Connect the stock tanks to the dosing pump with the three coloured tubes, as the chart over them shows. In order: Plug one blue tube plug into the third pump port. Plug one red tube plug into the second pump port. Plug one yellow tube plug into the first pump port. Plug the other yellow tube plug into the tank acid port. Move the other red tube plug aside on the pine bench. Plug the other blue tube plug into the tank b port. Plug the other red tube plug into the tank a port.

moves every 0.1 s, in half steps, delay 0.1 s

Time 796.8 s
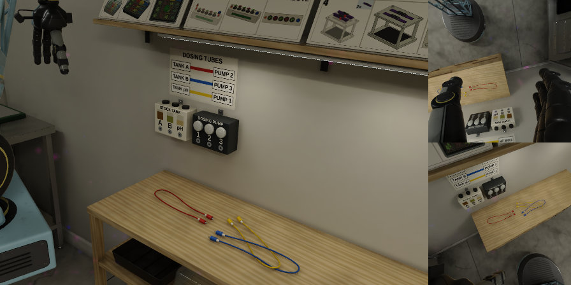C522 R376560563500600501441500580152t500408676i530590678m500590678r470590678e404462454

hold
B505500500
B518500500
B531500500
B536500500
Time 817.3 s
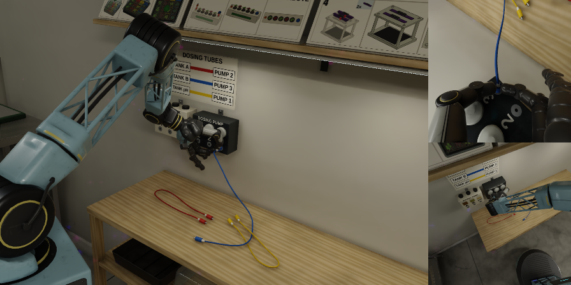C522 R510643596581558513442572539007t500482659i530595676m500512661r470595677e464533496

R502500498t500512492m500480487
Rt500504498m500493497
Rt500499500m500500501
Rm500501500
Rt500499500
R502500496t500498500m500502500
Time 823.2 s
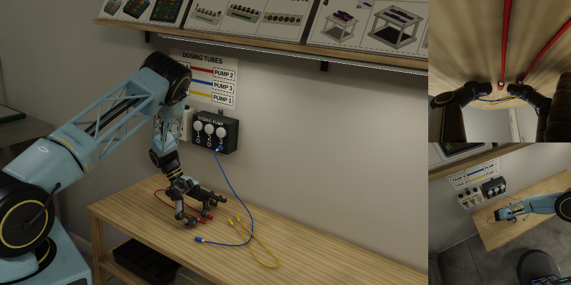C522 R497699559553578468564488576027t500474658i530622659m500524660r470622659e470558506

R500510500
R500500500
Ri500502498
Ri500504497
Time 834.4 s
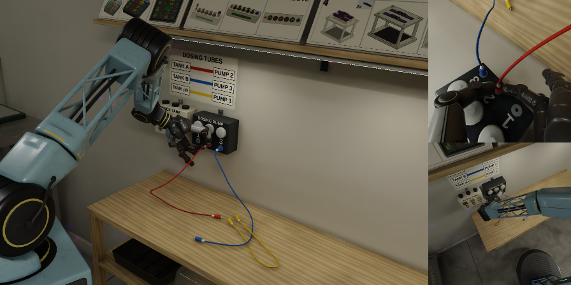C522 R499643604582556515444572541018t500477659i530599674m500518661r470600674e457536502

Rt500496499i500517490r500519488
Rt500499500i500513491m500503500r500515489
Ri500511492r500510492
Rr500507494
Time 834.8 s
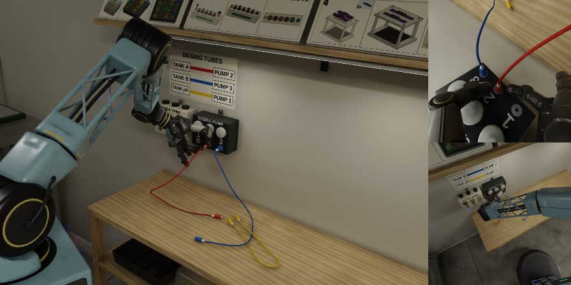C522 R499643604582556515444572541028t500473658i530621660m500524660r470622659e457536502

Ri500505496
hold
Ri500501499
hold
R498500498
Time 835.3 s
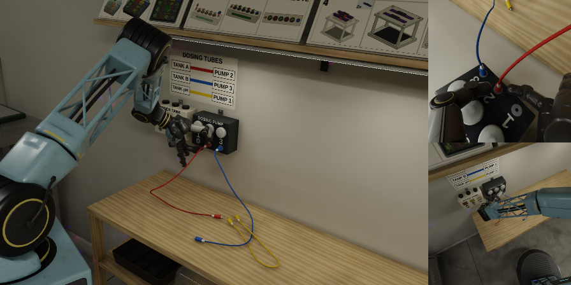C522 R499643604582556515444572541028t500473658i530624658m500524660r470624657e457536502

R493496495i500502498
R481488492e498492496
R464482480502500502500e498478486
R450482462507502509500
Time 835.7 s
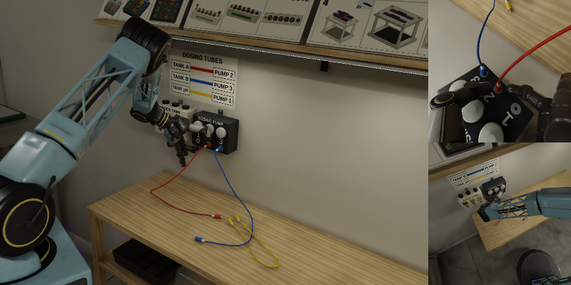C522 R496642603582556515443571541028t500473658i530623659m500524660r470624657e457533500

R443484443510500515500
R443486425515496522500
R462494417517488526500e523424408
R490500416515480526500e537430396
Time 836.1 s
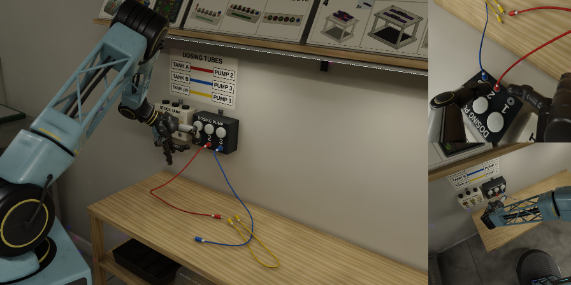C522 R484639588572565526432557546027t500473658i530623659m500524660r470624657e458518486

R512506421513474526500e535434391
R523508428511472526500e524440400
R530510437507472523500e523454408
R535512442506472521500
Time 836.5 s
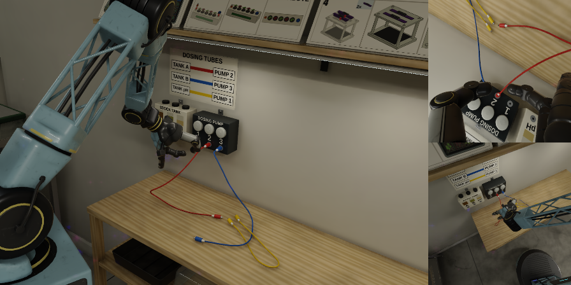C522 R486640574556571542417543537027t500473658i530623659m500524660r470624657e464506465

R539514448506472521500
R540514453506472521500
R540516456506472521500
R548520457504470521500
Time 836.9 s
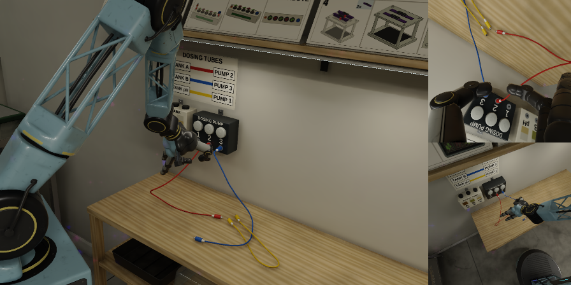C522 R494643564536576554407530520027t500473658i530623659m500524660r470624657e473504448

R558524457503466523500
R567528460503464527500
R572530469503466527500
R570532474501466524500
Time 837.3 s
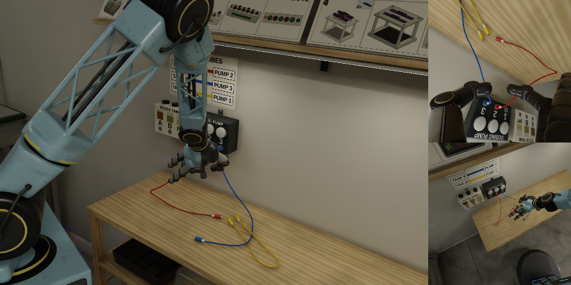C522 R506649555509579561401513497027t500473658i530623659m500524660r470624657e485509438

R573538479499468524500
R579554479497466524500e559568529
R579572481495468522500
R562588485494474517500e556590553
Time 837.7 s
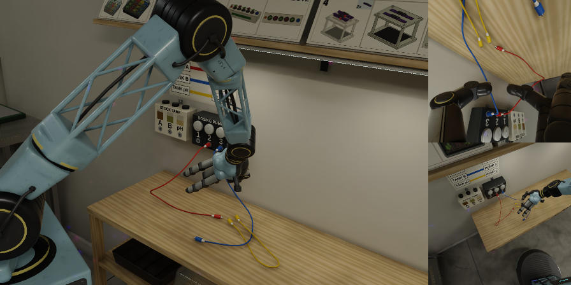C522 R523661550477579557405494469027t500473658i530623659m500524660r470624657e497522443

R541594495497484512500e543584558
R522596503500492504500e539576541
R513594506500498500500e537572525
R511586511e532568520
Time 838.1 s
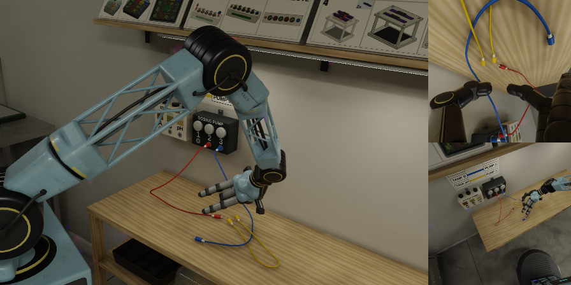C522 R529679550467578553409488461027t500473658i530623659m500524660r470624657e506540453

R515576522e525566523
R526552533e514554530
R531528540e499540542
R527510540e488524547
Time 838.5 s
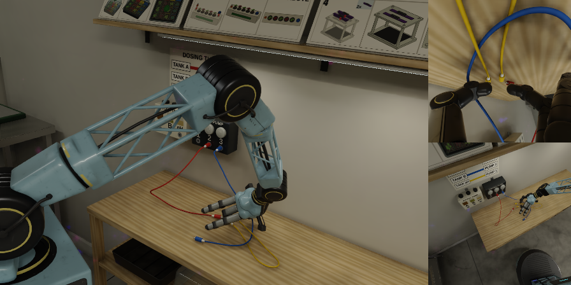C522 R533693555467578553409488461027t500473658i530623659m500524660r470624657e509553460

R520504531
R514500518
hold
hold
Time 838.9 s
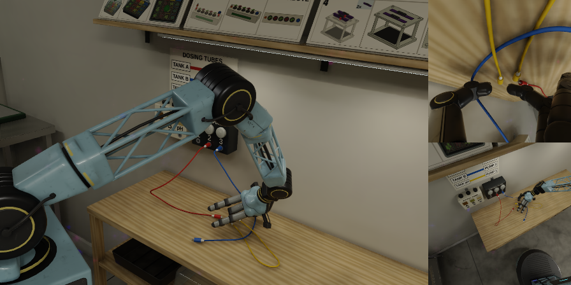C522 R537694561468579553409488461027t500473658i530623659m500524660r470624657e508555465

hold
R500500502
R500504504
R497506508
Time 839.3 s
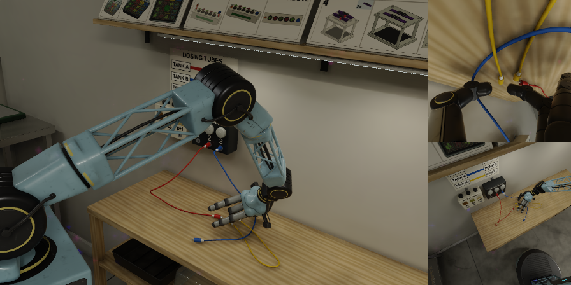C522 R537694561468579553408488462027t500473658i530623659m500524660r470624657e508555465

R497508508
R497508506
R498510504
R500510504
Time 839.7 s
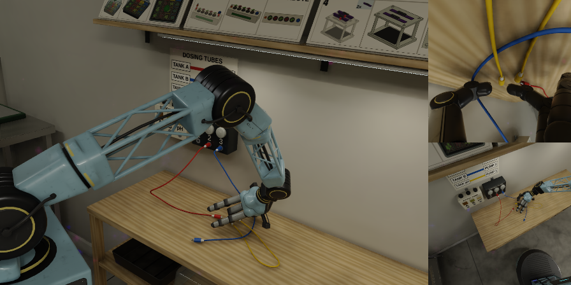C522 R536696563468579553408488461027t500473658i530623659m500524660r470624657e508557466

R500510504
R500510502
R500510500
R500510500
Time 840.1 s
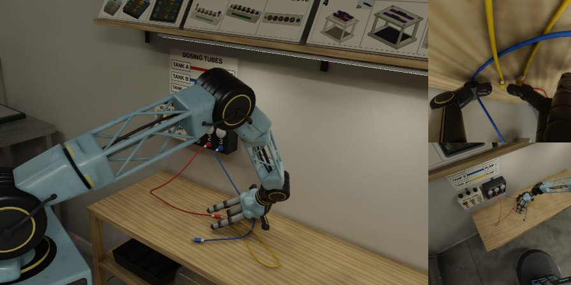C522 R536699563468579553408488461027t500473658i530623659m500524660r470624657e508559467

R500510500500500502500
R500512500
R500498500500500500500
hold
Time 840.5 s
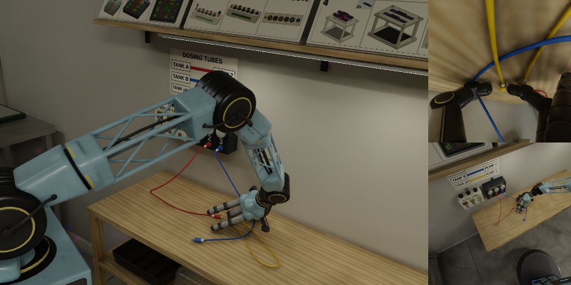C522 R536700563468578553409489461027t500474658i530623659m500524660r470624657e508559467

hold
R500502500
hold
hold
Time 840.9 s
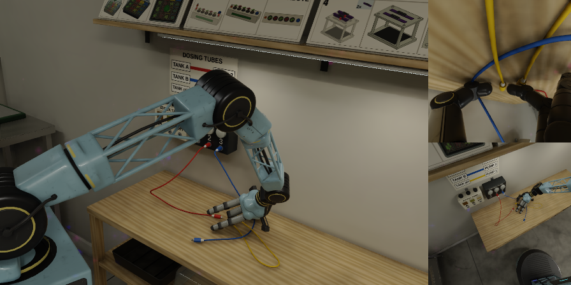C522 R536699563468579553409489461027t500474658i530623659m500524660r470624657e508559467

R498504496t500502500i500502498m500497500
R497506494t500505500m500495500
R495504493m500495500
R497504496500500502500m500495500
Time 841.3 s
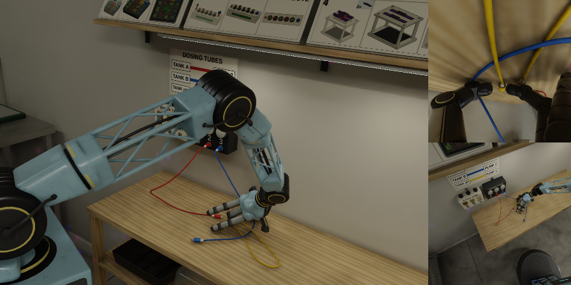C522 R536700563468579553409489461021t500476658i530622659m500520660r470624657e509559467

R496506498t500504500m500495500
Rt500504500m500495500
Rt500501500m500495500
Rt500499499m500495500
